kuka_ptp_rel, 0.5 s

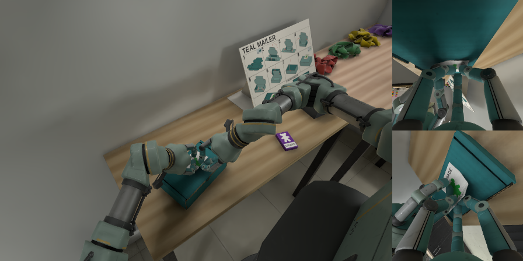R joints 72 33 -77 128 -158 96 55, 478 -33 86, 45 36 -82, -87 -4 -50, 0, tips 0 -8 147, 5 3 146, -6 4 146. L joints 67 28 -69 97 -117 75 72, 528 -20 74, 10 -64 -76, 87 43 -26, 8, tips 0 11 145, 9 -7 145, -12 -7 146. Torso joints 362. Base. Camera 200 252 675, 49 -46 -74, -71 -70 -4

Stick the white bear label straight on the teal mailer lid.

R: PTP_REL {A1 -0.04, A2 0.02, A3 0.01, A4 -0.02, A5 0.01, A6 -0.05, A7 -0.02}
R: GRIP(9.0)
R: SET_thumb({thumb_x 0.0, thumb_y -13.9, thumb_z 3.5})
R: SET_index({index_x 13.6, index_y 9.2, index_z 5.6})
R: SET_middle({middle_x -13.7, middle_y 8.3, middle_z 4.6})
L: PTP_REL {A1 0.02, A2 -0.05, A3 -0.01, A4 -0.11, A5 0.03, A6 0.01, A7 -0.06}
L: GRIP(19.6)
L: SET_thumb({thumb_x 0.0, thumb_y 3.1, thumb_z 1.2})
L: SET_index({index_x 2.3, index_y 0.1, index_z 0.9})
